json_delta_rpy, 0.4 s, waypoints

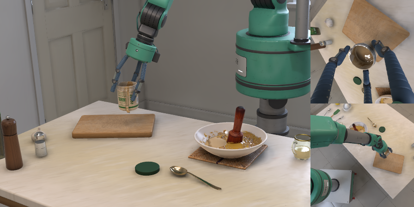R 721 351 157, 40 2 -92, -41 -89 -20, 81. Camera 903 2176 726, -15 -94 -32, -98 17 -4

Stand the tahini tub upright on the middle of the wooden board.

{"arm": {"position": {"x": 44.3, "y": -49.8, "z": -47.1}, "rotation": {"roll": -0.4, "pitch": -0.3, "yaw": -10.0}, "grip": 0.56}}
